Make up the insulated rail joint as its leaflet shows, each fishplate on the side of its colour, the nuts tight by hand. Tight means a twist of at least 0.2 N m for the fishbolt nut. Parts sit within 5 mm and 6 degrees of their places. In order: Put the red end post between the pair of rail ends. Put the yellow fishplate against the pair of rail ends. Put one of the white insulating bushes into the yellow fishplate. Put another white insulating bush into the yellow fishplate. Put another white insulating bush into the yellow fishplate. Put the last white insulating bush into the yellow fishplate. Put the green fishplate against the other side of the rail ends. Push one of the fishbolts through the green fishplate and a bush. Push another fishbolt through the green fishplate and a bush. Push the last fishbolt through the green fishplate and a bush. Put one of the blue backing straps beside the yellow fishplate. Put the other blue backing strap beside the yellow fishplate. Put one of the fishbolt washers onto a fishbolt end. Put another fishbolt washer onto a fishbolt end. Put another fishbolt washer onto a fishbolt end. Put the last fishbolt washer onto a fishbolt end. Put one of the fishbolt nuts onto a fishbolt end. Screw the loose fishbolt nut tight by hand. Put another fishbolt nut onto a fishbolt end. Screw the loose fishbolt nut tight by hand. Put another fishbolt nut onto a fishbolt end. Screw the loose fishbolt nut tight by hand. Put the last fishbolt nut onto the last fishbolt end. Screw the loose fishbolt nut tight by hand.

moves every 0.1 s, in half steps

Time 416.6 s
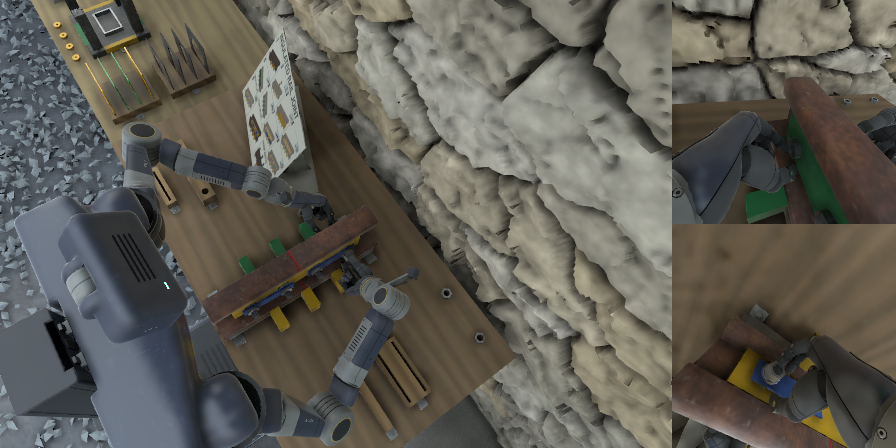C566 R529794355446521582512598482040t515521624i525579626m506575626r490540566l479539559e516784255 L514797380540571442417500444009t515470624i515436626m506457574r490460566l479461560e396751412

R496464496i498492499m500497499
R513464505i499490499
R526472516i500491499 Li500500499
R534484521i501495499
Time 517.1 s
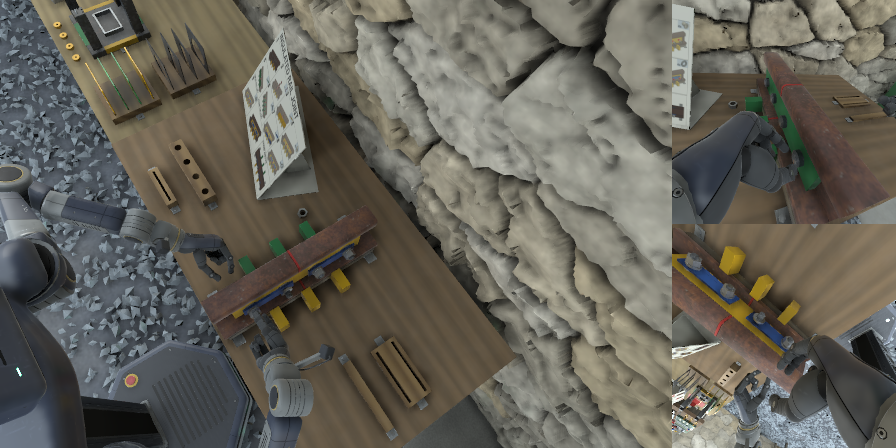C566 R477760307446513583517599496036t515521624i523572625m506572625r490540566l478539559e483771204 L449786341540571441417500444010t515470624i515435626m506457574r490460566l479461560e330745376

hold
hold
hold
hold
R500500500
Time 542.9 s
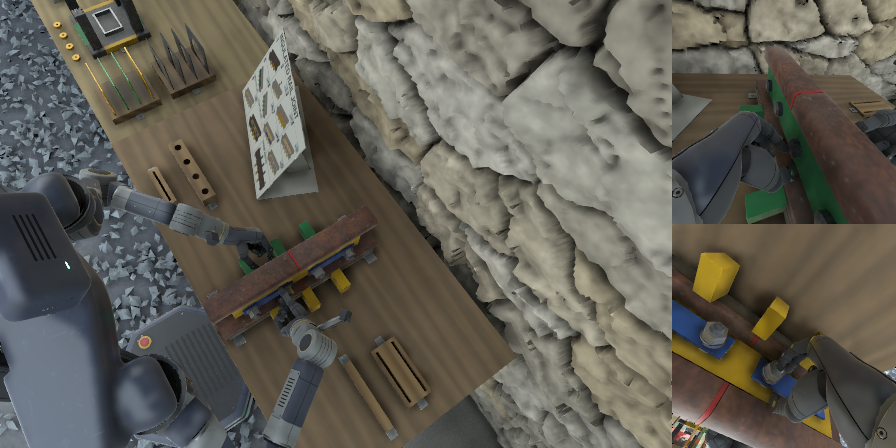C566 R487795329446520582511598483040t515521624i524578626m506576626r490540566l478539559e484761218 L472797351540571442417500444010t515470624i515435625m506457574r490460566l479461560e360781397

R483472490i499493499 Li500500501
R487478491i499491499
R498500496i500491499m500499500
R508530503i500499500
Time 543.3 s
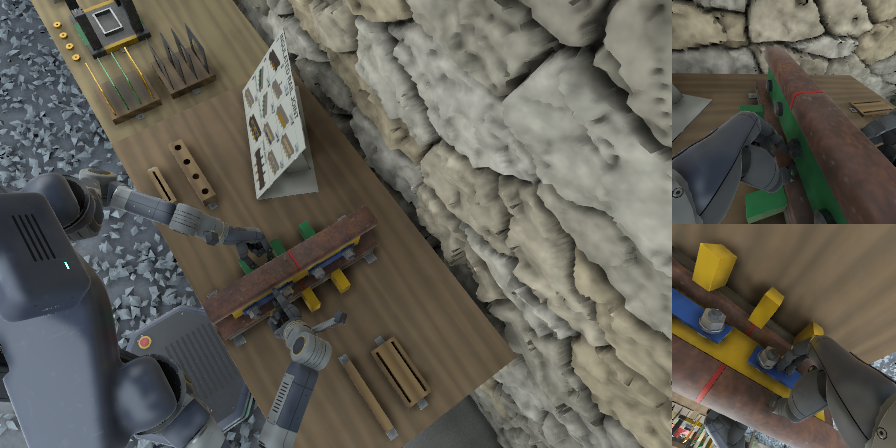C566 R484791327446521582511598483035t515521624i523570625m506573625r490540566l478539559e483760216 L472797351540571442417500444009t515470624i515435626m506457574r490460566l479461560e360781397

R519540514i501502500
R532530523
R532520521i501502500
R517506510
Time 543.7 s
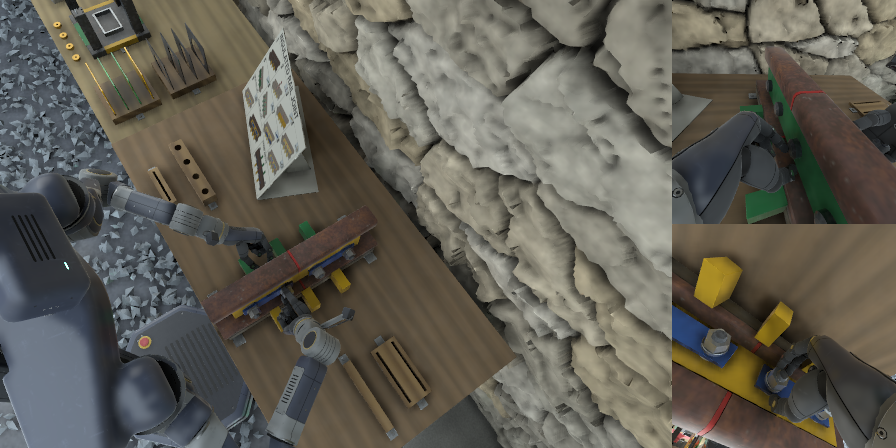C566 R490798331446521581511598483036t515521624i524573625m506572625r490540566l478539559e486762221 L472797352540571442417500444009t515470624i515436626m506457574r490460566l479461560e360781397

Ri499500500 Li500500499
Ri500499500
hold
R503502494504500502500
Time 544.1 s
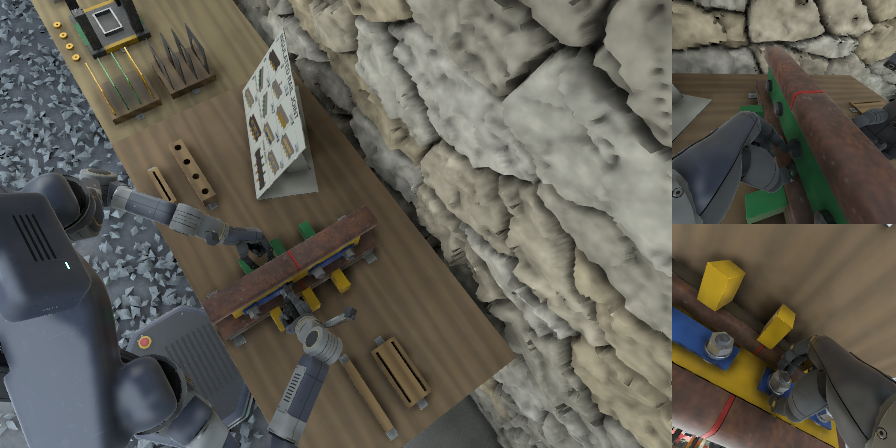C566 R490798331446520582511598483036t515521624i524572625m506572625r490540566l478539559e486762221 L472797351540571442417500444010t515470624i515435625m506457574r490460566l479461560e360781397

R510504481513500507500
R510504479525498491500
R501502490540498456500e420538464
R494498501537500448500e423534469 Li500500501
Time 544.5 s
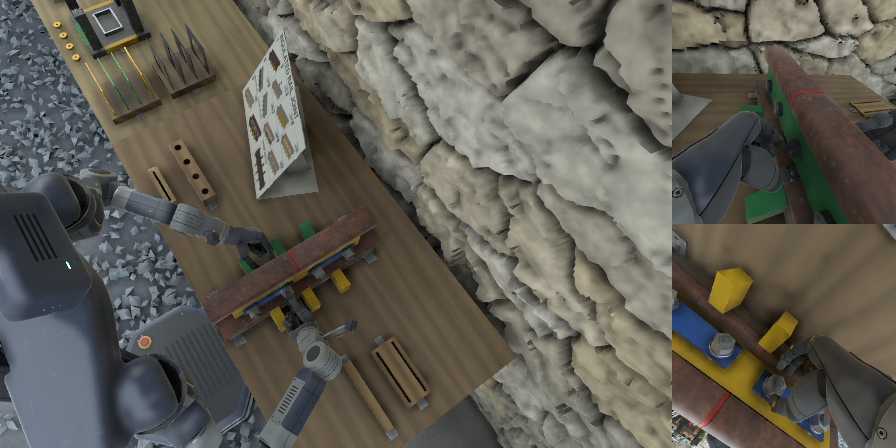C566 R492799329447512584523597501035t515521624i524572625m506572625r490540566l478539559e474769216 L473797352540571442417500444009t515470624i515436625m506457574r490460566l479461560e360781397

R491496509519500472500
R491498509
R496500504
hold
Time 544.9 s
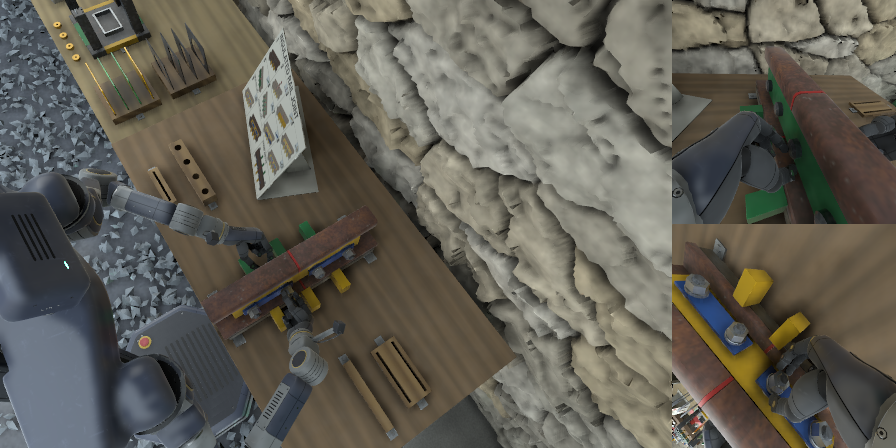C566 R491798330448511585535593509035t515521624i524572625m506572625r490540566l478539559e469771215 L472797352540571442417500444009t515470624i515436626m506457574r490460566l479461560e360781397

hold
hold
Rt500504500i500495500m500495500
hold
Ri500495500m500495500
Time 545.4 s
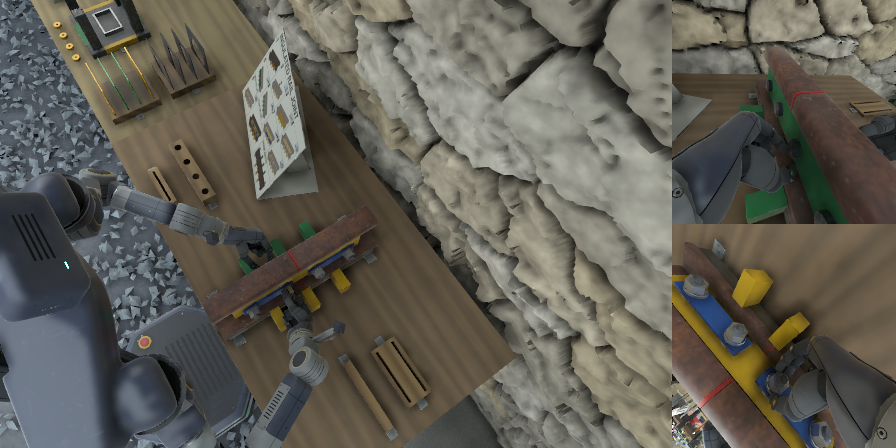C566 R491798330448511585535593509029t515524624i524568625m506568625r490540566l478539559e469771215 L472797352540571442417500444009t515470624i515436626m506457574r490460566l479461560e360781397

Rt500503500i500495500m500495500
Rt500503501i500497500m500495500
Ri499500500m500500499 Li501499499
Rt500499500i500498499m500498499
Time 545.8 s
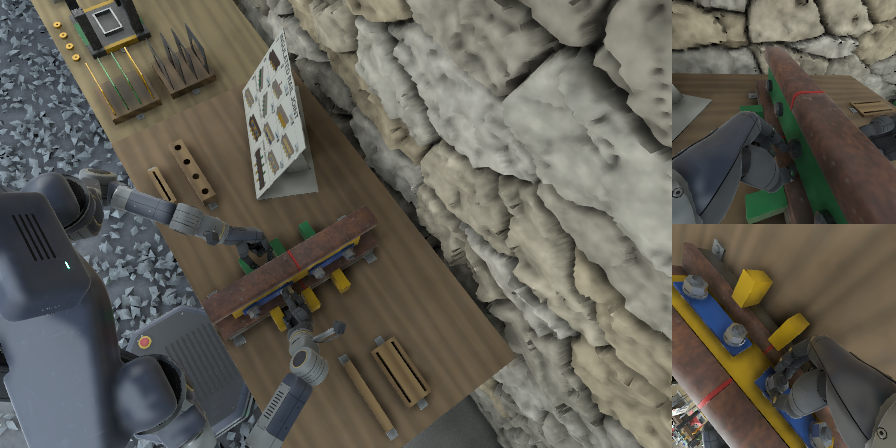C566 R491799330448511585535593509024t515526625i524566626m506565626r490540566l478539559e469771215 L472797352540571442417500444009t515470624i515436626m506457574r490460566l479461560e360781397

Rt501516495i499490497m500491496r500500499l501500499
Rt503531487i498482494m499483493r500500497l501500497
Rt505541480i496476491m499478489
R500498498489502513500r500500497 Li500500501
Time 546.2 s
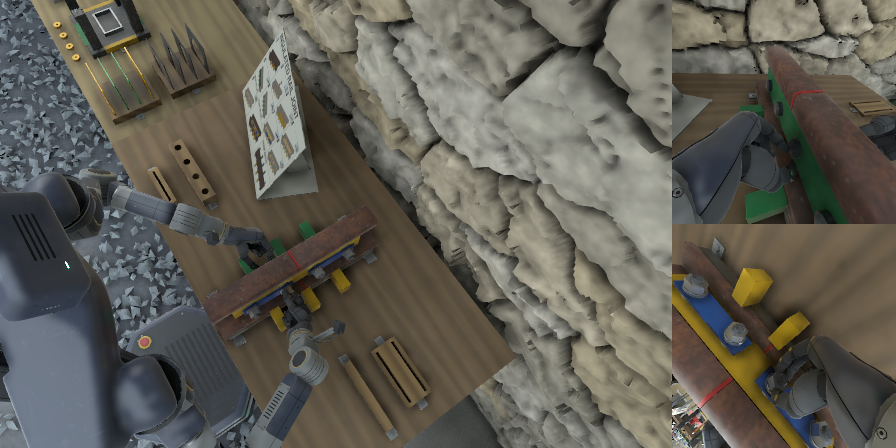C566 R491798330448511585535593509019t515529623i524565625m506563625r490540564l479539557e469771215 L472797352540571442417500444010t515470624i516435625m506457574r490460566l479461560e360781397

R502500500472502541500i496476491m499480491r500500497l500500498
R504500502460500560500l500500498e589460541
R506500499454500567500m500483491r500500497l500501498 Li500501500
R504500500452500567500t508538481i498476490m503487493r500500497l500501498
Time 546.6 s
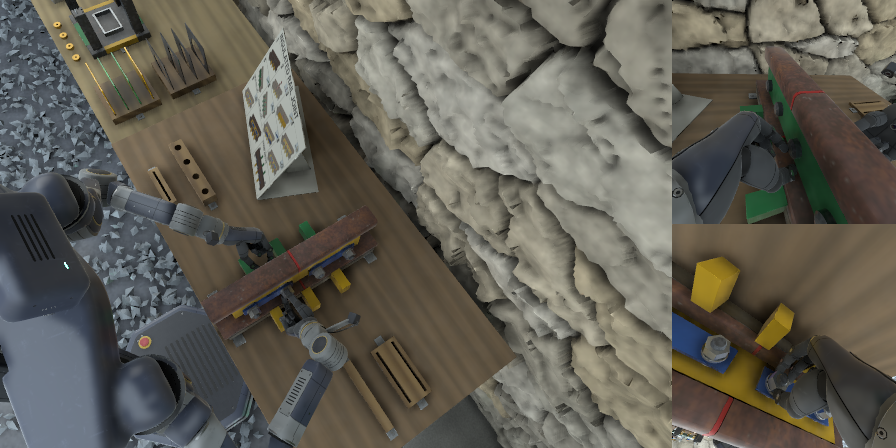C566 R491798330444512582496599483015t512530623i522564625m502558623r490540561l479540554e485764223 L472797352540571442417500444009t515470624i515436625m506457574r490460566l479461560e360781397

R504502500454500567500
R504502500454500567500m501485492r500501498l500501498e555478569
R504502500454500567500 Li500501500
R504500500463500552500t515538481i493480492m500482491r500501498l500501498
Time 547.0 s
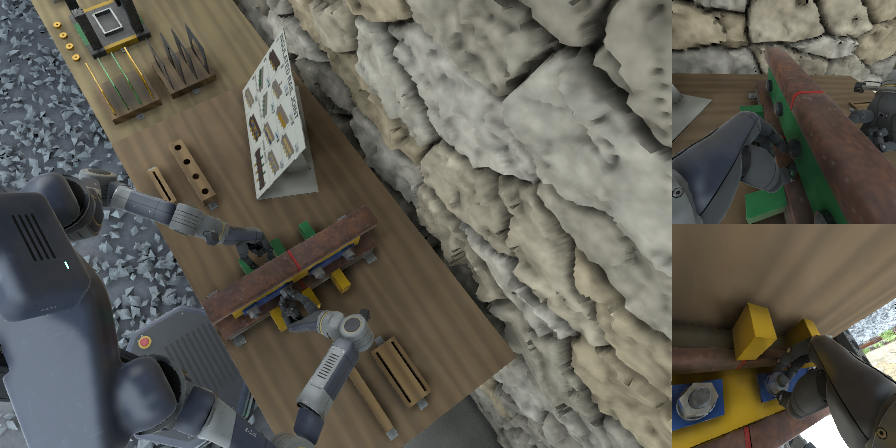C566 R491798331438509578451574453014t506532622i527560624m505561624r490541558l478541552e497760237 L472797352540571442417500444009t515470624i515436625m506457574r490460566l479461560e360781397

R504500498482500526500
Rt519537481i494480491r499501499
hold
Rt520538480r499502499
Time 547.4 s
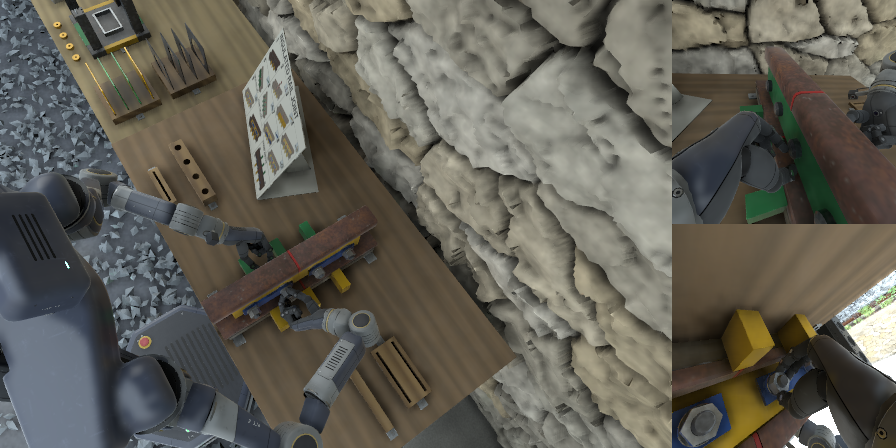C566 R491798331437508577444564448015t507531623i522563625m505561624r490542556l478542551e498760241 L472797352540571442417500444009t515470624i515436626m506457574r490460566l479461560e360781397

Rt510521493i499488496m500491496r500501500
Rt499500500i500499500m500500501r501499500
Rt499499500i500501500m500501500
Rt499498500i499502500m500503500r500499500
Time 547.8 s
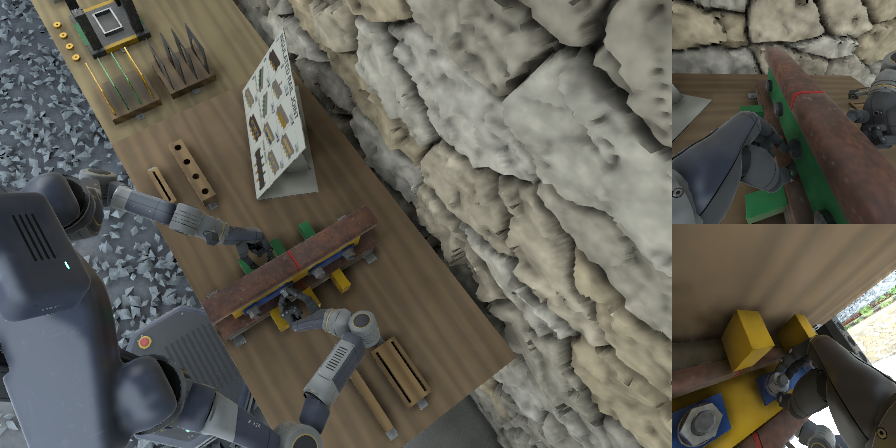C566 R491798331437508577444564448019t505529623i523565626m505563625r491541556l478542551e498760241 L472797352540571442417500444009t515470624i515436626m506457574r490460566l479461560e360781397

Rt500497499i500503499m500503499
Rt503492500i500507499m500507499r500499502l500499501
Rt506492501i501508500m501509500r500499504l501498505
Rt507495502i501504501m501506501r500499507l500499504
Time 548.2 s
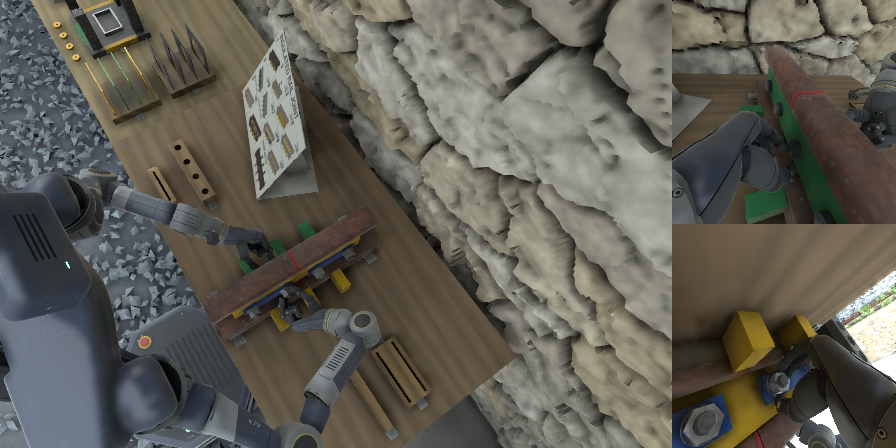C566 R492799331437508578443564448033t508523623i523571625m506570624r490540558l478541552e498760241 L472797352540571442417500444009t515470624i515436625m506457574r490460566l479461560e360781397

Rt506498502m501502501l501498504
Rt504500501l500499504
R499498494r500500502l501499504
R503498488r500500502l500500503
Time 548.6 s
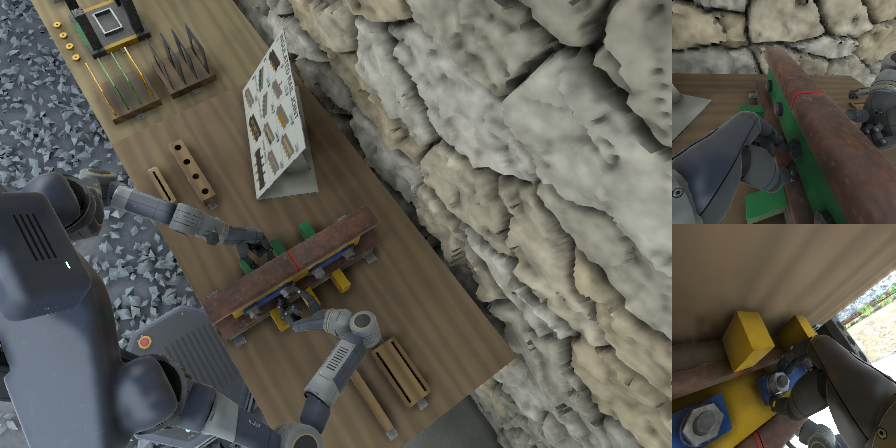C566 R492798330437508578443564448036t514521625i524572626m506573625r490540564l479539558e498760241 L472797352540571442417500444009t515470624i515436625m506457574r490460566l479461560e360781397

R507498485510500483500
R505500487531500453500r500501501e479496446
R501498490546500433500e460504426
R499502494549502427500e444518425
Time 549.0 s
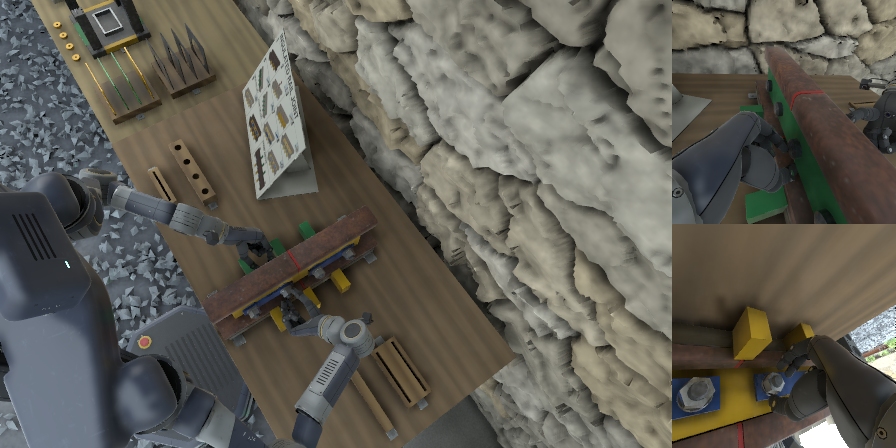C566 R493797328440511580466586463034t515521625i524572626m505568625r490540566l479539560e493760230 L472797351540571442417500444010t515470624i515435626m506457574r490460566l479461560e360781397

R498508496551500425500m501506501
R498500498551500427500m500502500
R496498496549500427500e402546447
R496498496549500427500
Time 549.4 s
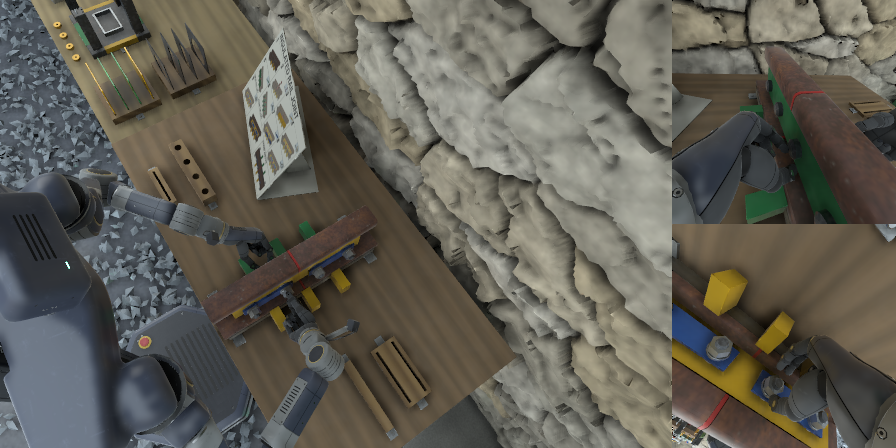C566 R493799328447512584521598499036t515521625i524572626m506573625r490540566l479539560e475769216 L472797352540571442417500444009t515470624i515436625m506457574r490460566l479461560e360781397

R494498501551500427500e379554474 Li500500499
R493498507551500427500e386540483
R491504509536500442500e430516487
R489510511518500474500e479500492
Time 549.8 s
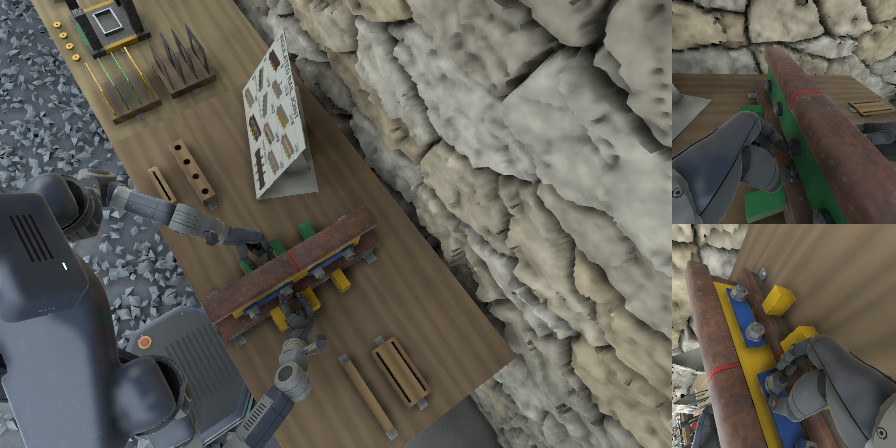C566 R491798329452509587566570528036t515521625i524572626m506573625r490541566l479539559e453776212 L472797351540571442417501444010t515470624i515435625m506457574r490460566l479461560e360781397

R493504509e504494496 Li500501500
Li500500501
R498500498500500500500
Li500499501
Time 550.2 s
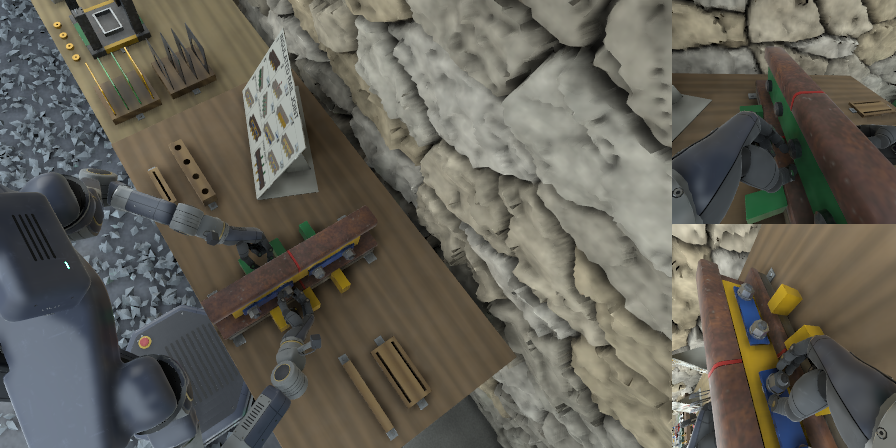C566 R491798330453508588567568530036t515521625i524572626m506573625r490541566l479539559e453776211 L472797352540571442417500444009t515470624i515437625m506457574r490460566l479461560e360781397

hold
Rt500506500i500493500m500495500
Li500499500
Rt500505500i500493500m500495500
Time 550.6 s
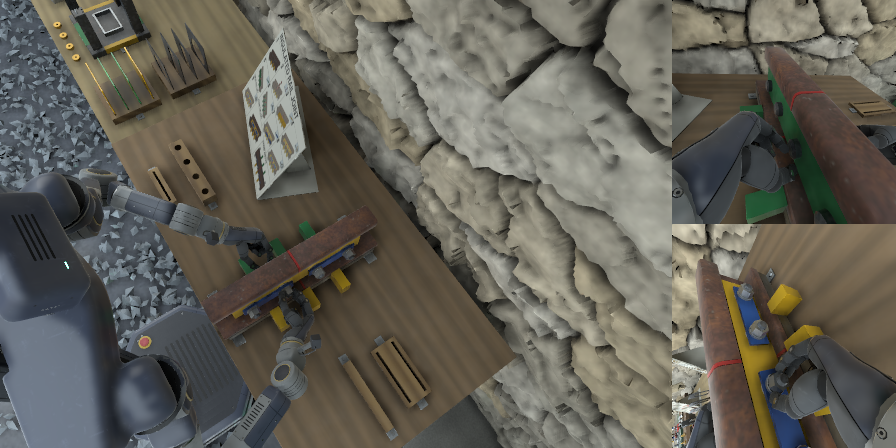C566 R491799330453509588567568530027t515526625i524568626m506568625r490541566l479539559e454776211 L472797352540571442417500444009t515470624i515437625m506457574r490460566l479461560e360781397

Rt500505500i500498499m500495500 Li500498501
Rt500505500m500495500
Rt500501500i500496499m500499500
Rt502516495i498487497m500492497r500500499l500500499
Rt504531487i497479494m499484493r500500497l501500497 Li500497500
Rt505541479i496474490m499479489
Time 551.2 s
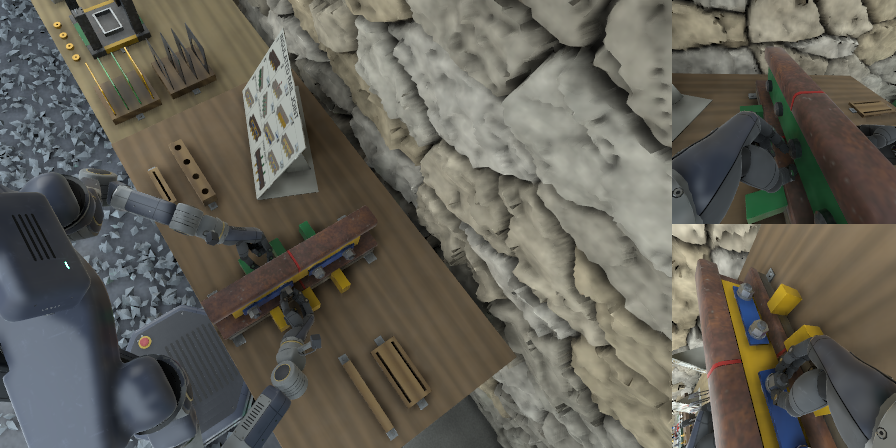C566 R491799330453508588567568530020t515530624i524566626m506565625r490541564l479539558e454776211 L472797352540571442417500444009t515470624i515436625m506457574r490460566l479461560e360781397

Rr500500497l501501497
R500498498493500511500t505540479i496473489m499480490r500500497l501500497e532482495
R502498500477500534500l500500498
R504498500467500550500r499500497l500500498
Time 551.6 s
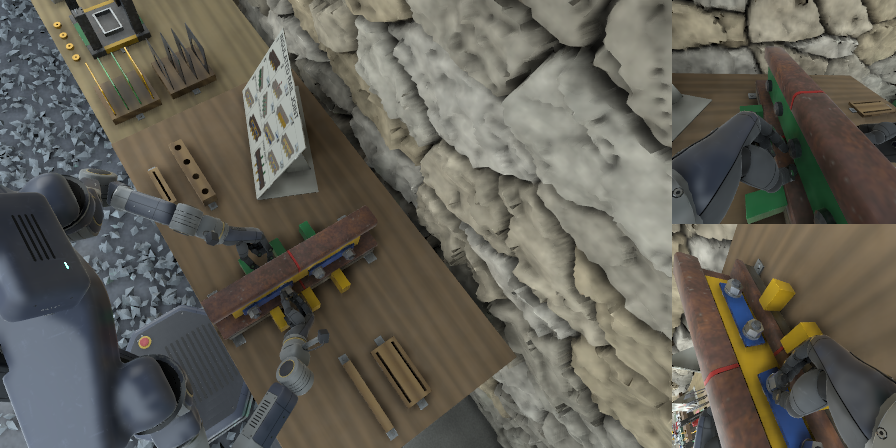C566 R491798331450509586555580523018t511530624i516565625m503561624r491540561l480539555e461772211 L472797352540571442417500444009t515470624i515436625m506457574r490460566l479461560e360781397

R502498498461502556500t508541479m502485492l500500498e592452515 Li499498501
R500500496459504556500i504474490r500501497l500501498 Li499497501
R500500496461502554500
R500498496470502543500
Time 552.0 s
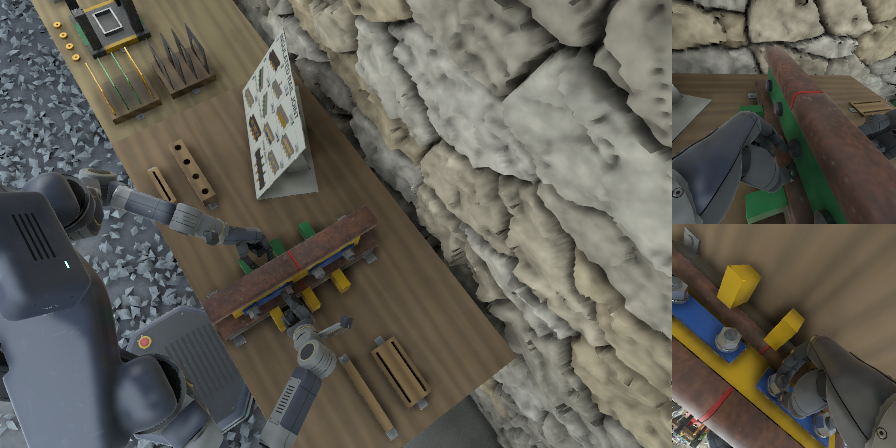C566 R491799331447512584522597500016t505531623i519564625m506562624r490541558l479540552e479763216 L472797352540571442417500444010t515470624i515435626m506457574r490460566l479461560e360781397

R500496496486500521500t517540480i501476490m499483492r499501498l500501499
hold
R499496494500500502500t521539480
Li500499500
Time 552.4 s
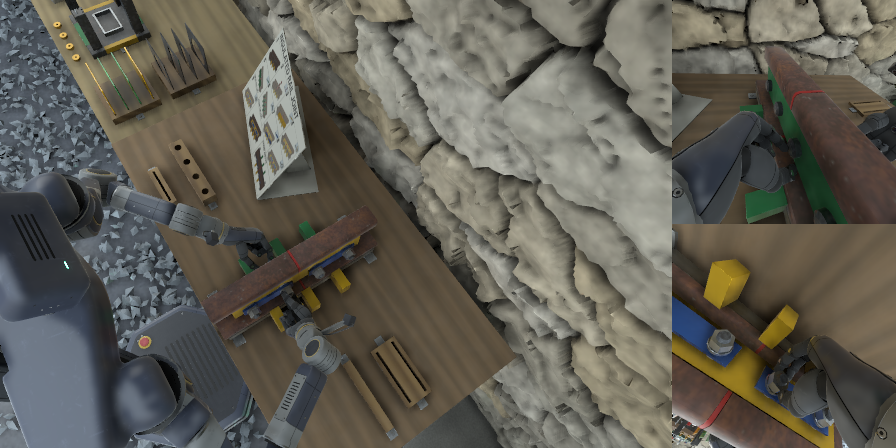C566 R490798331446512583513599494013t506534622i526563625m505562624r490542556l479541551e483762218 L472797351540571442417500444010t515470624i515434626m506457574r490460566l479461560e360781397

Rt509520493i497488496m500491496
Rt499500500i499499500m501500500
Rt499498500i499501500m500501500 Li500500499
Rt500497500i499502500m500502500
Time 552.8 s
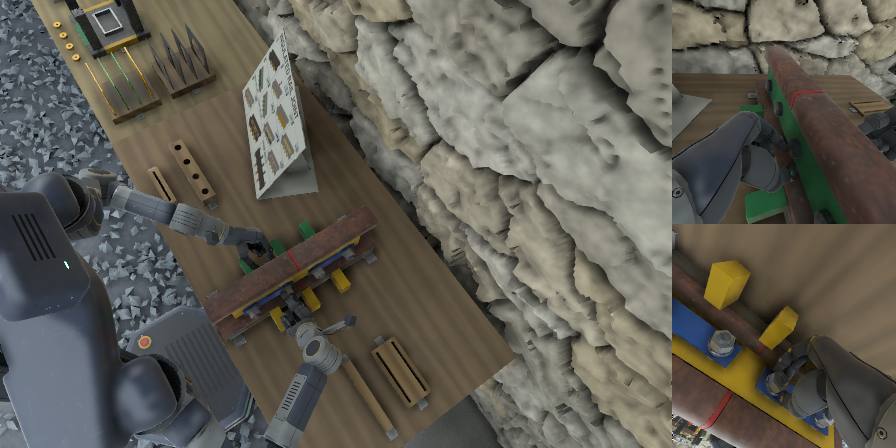C566 R491798330446512583513599493017t504532623i525565626m506564625r490542556l479541551e483761218 L472797351540571442417500444010t515470624i515434625m506457574r490460566l479461560e360781397

Rt501497500i499503500m500503500 Li500501500
Rt503491501i499507500m500507500r500499502l500499502
Rt507489501i499507499m500510500r501497503l500499504
Rt508493501i499504499m500507500r500499506l500499503 Li500501500
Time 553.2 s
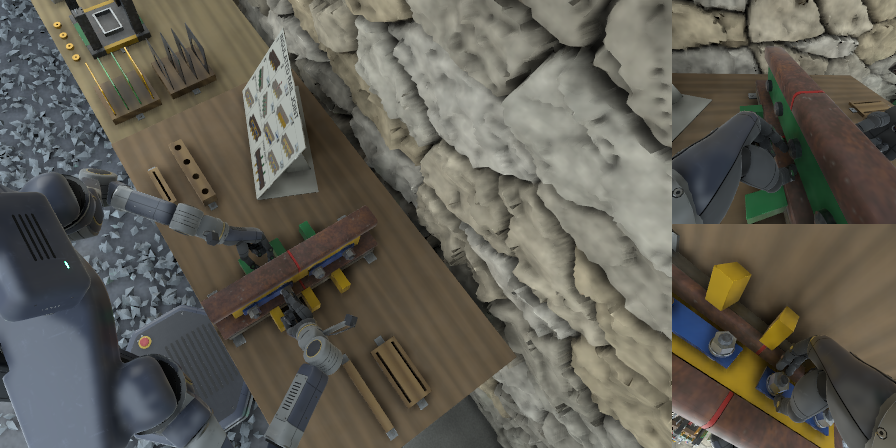C566 R491798330446512583513599494035t510522623i524572625m506573625r490540559l478540554e483761218 L472797352540571442417500444010t515470624i515435626m506457574r490460566l479461560e360781397

Ri500501500m501501501l501499505
Rt503500501r500500503
R499500494r500500502l501499504 Li500502500
R507500485t501501501m500499500r500500502l500500502e499492492
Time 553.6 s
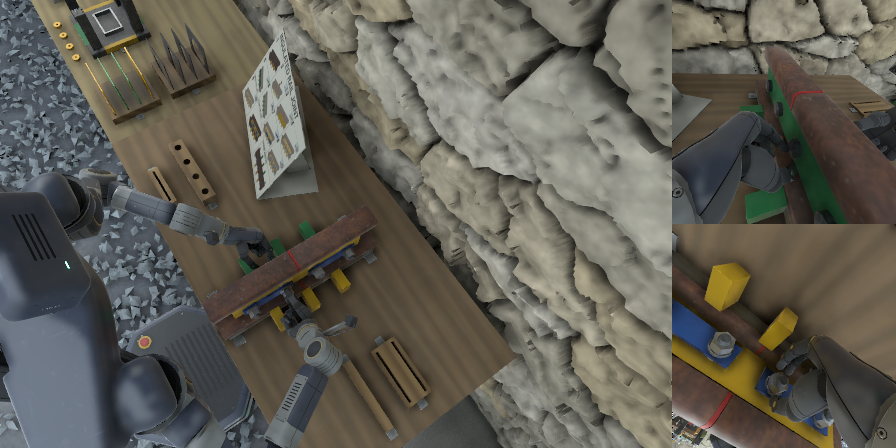C566 R492798330446512583513599494036t514521624i524572626m507572626r490540564l479539559e482762218 L473797352540571442417500444010t515470624i515435626m506457574r490460566l479461560e360781397

R512500481t501501500r500500502
R512500479r500500502
R508498481
hold
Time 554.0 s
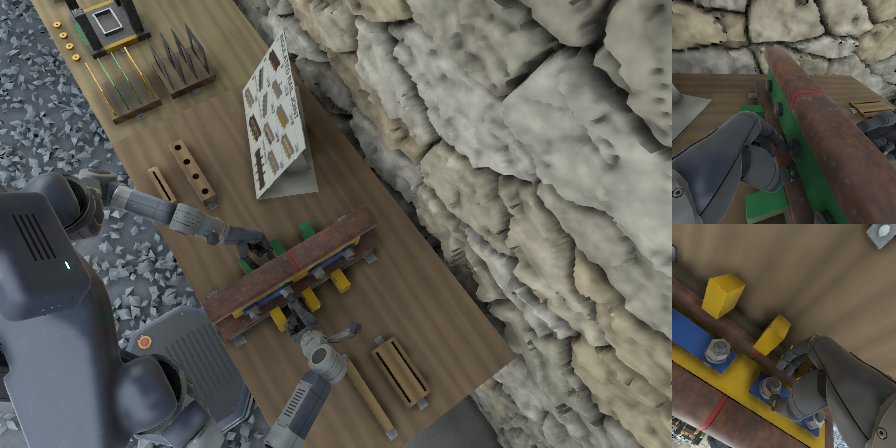C566 R494798326446512583513599494035t514522624i524572626m506572626r490540566l479539559e481760215 L473797352540571442417500444010t515470624i515435626m506457574r490460566l479461560e360781397

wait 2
Li501502499
hold
R500500500
Li500502499
R498498500
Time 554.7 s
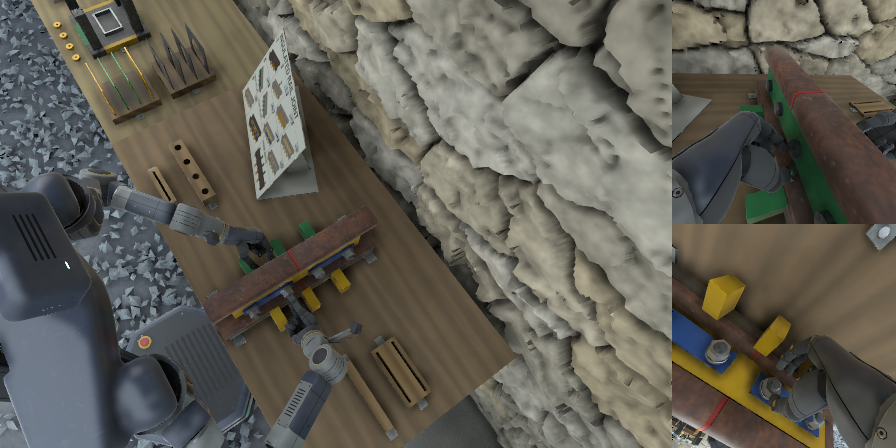C566 R494798326446512583513599494035t514522624i524572626m506572626r490540566l479539559e481760215 L473797352540571442417500444009t515470624i515436625m506457574r490460566l479461560e360781397

R498498500
Li500501500
R502496496t501496500i500504500m500504500 L496498498t500506500i500496500
R512478479t501490500i500509500m500510500 L487494511t500514500i500485500
R526460457t500491500 L477488528t500517500i500479500
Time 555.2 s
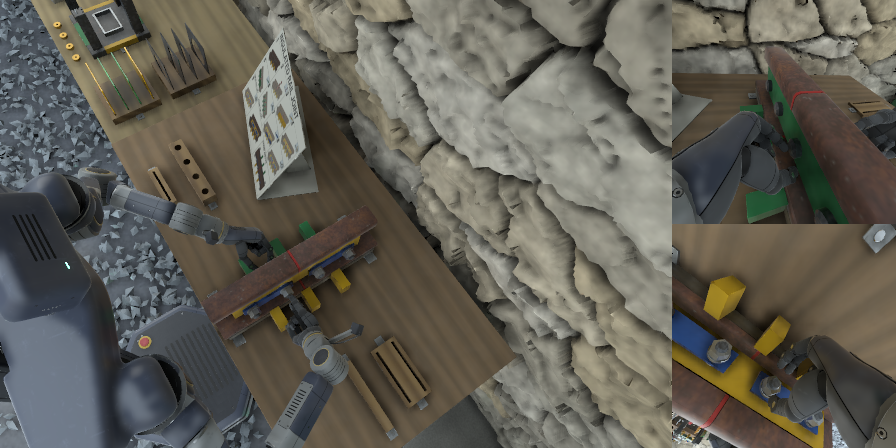C566 R496796324446512583513599494043t515518624i524576626m506577626r490540566l479539559e481759214 L472797352540571441417500444017t515476624i515431625m506457574r490460566l479461560e358780398

R531454449 L465482550t500512500i500486501
R533454448 L454476563i500495501
R533454448e496470478 L451474569i500501500
R531458451e496470480 L451474571
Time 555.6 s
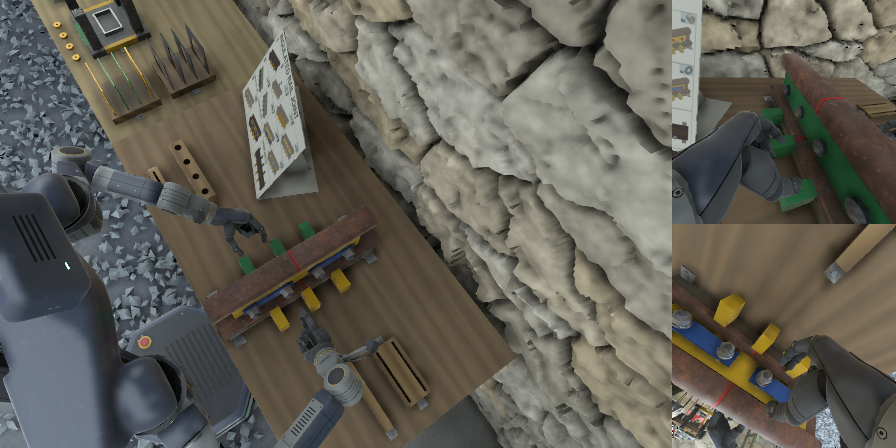C566 R503786313446512583513599494054t515512624i524581626m506582626r490540566l479539559e479753209 L463792365540571442417500444036t515488624i515418626m506457574r490460566l479461560e346765406

R519476470 L451472569
R505492489 L452474565e453362529
L461480554e472370523
L472484541e489398513
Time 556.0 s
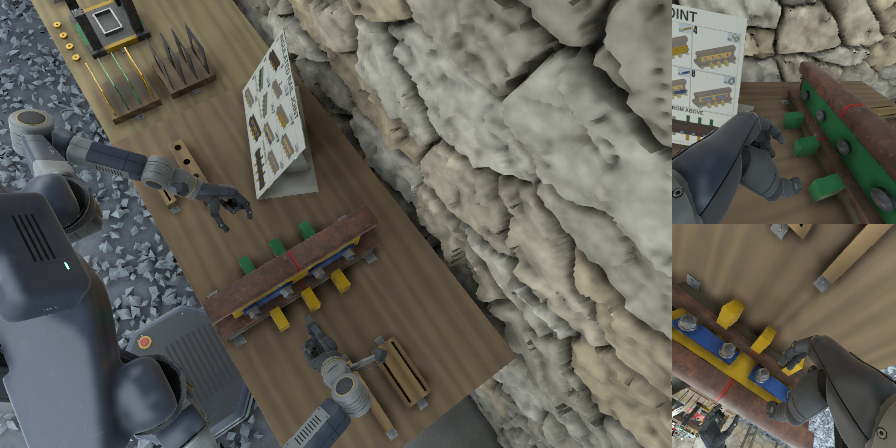C566 R506783309446512583513599494054t515512624i524581626m506582626r490540566l479539559e479751208 L453787380540571442417501444036t515488624i515419625m506457574r490460566l479461560e336737412

L486492519e495446507
L494498505
hold
hold
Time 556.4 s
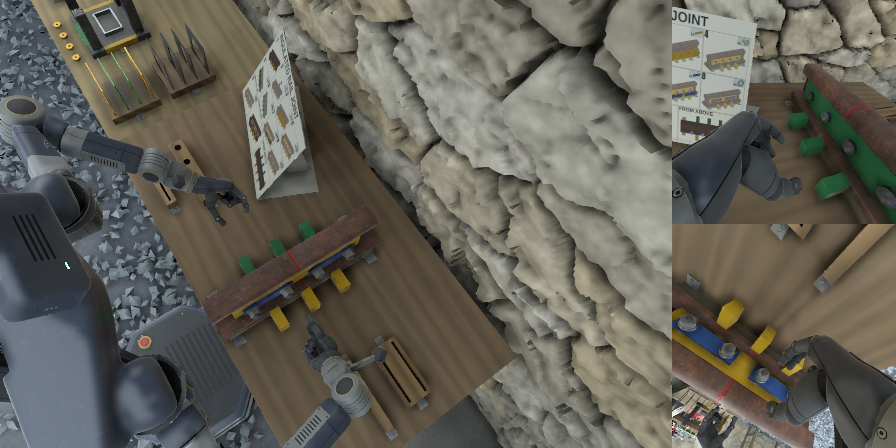C566 R506783309446512583513599494054t515512624i524581626m506582626r490540566l479539559e479751208 L451786382540571442417500444036t515488624i515419625m506457574r490460566l479461560e335730412

hold
hold
hold
hold
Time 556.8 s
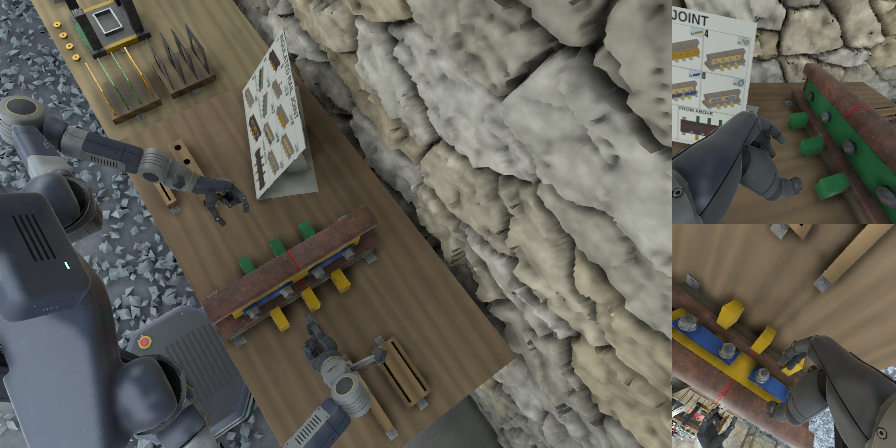C566 R506783309446512583513599494054t515512624i524581626m506582626r490540566l479539559e479751208 L451786382540571441417500444036t515488624i515419625m506457574r490460566l479461560e335730412

hold
hold
hold
hold
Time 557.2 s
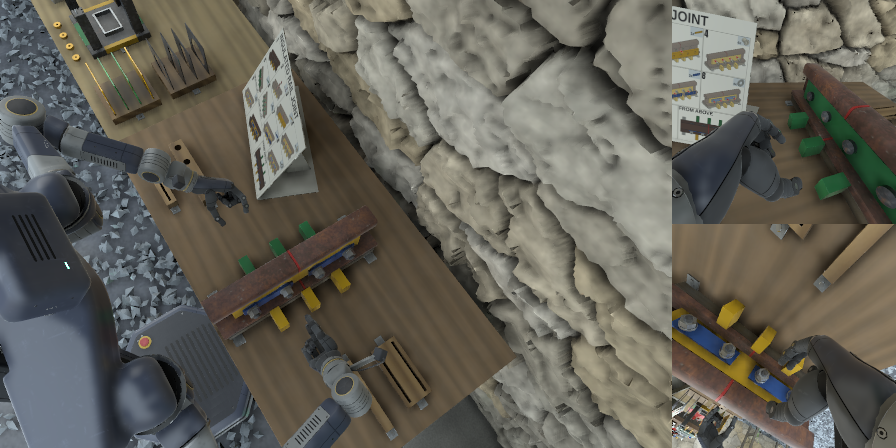C566 R506783309446512583513599494054t515512624i524581626m506582626r490540566l479539559e479751208 L451786382540571441417500444036t515488624i515419625m506457574r490460566l479461560e335730412

done
